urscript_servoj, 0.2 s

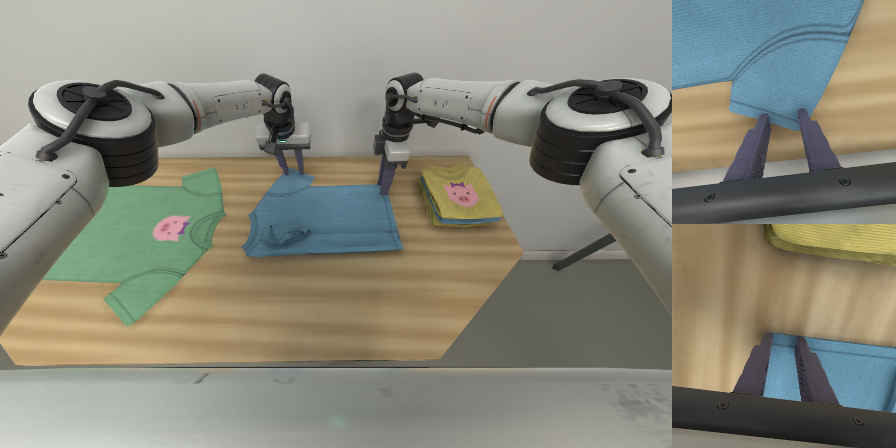R joints 91 8 -115 41 -70 75 -62, 620 -140 795, 0 0 -100, -100 -3 0, 30. L joints 91 4 -120 36 -72 62 -148, 688 131 797, 24 0 -97, -3 100 0, 37. Torso joints 303. Base. Head 0 54. Camera 142 0 1262, 59 0 -81, 0 -100 0
servoj([1.5922, 0.1453, -2.0132, 0.7224, -1.2207, 1.3045, -1.0780]) # right
rq_move(195) # right
servoj([1.5867, 0.0758, -2.0969, 0.6217, -1.2519, 1.0773, -2.5823]) # left
rq_move(182) # left
set_torso([0.303])
set_base([0.000, 0.000, 0.0000])
set_head([-0.0006, 0.9436])

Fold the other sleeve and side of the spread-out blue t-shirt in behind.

servoj([1.5926, 0.1514, -2.0149, 0.7368, -1.2226, 1.2989, -1.0703]) # right
rq_move(209) # right
servoj([1.5811, 0.0737, -2.0975, 0.6161, -1.2520, 1.0742, -2.5846]) # left
rq_move(202) # left
set_head([0.0011, 0.9431])
